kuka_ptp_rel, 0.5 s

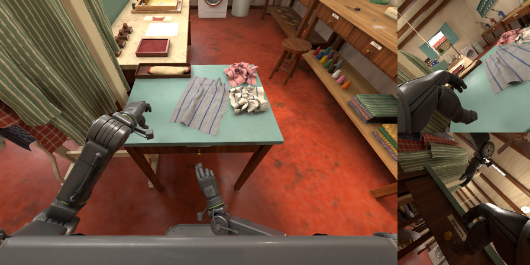R joints 0 26 -69 92 -112 -58 108, 370 -13 721, 91 12 -40, 32 39 86, 44, tips 13 11 104, 20 67 105, 5 68 106, -8 34 56, -18 34 49. L joints 10 32 -18 135 7 -78 36, 490 186 913, 37 -5 -93, -93 0 -37, 50, tips 13 -8 105, 20 -70 105, 5 -71 106, -8 -34 55, -18 -33 50. Torso joints 679. Base. Head 0 54. Camera 124 1 1339, 58 0 -81, 0 -100 0

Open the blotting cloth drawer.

R: PTP_REL {A1 6.33, A2 -3.35, A3 -3.49, A4 -13.45, A5 -9.08, A6 -6.53, A7 7.98}
R: GRIP(43.7)
L: PTP_REL {A1 -0.03, A2 0.01, A3 0.00, A4 0.09, A5 -0.03, A6 -0.04, A7 0.02}
L: GRIP(50.0)
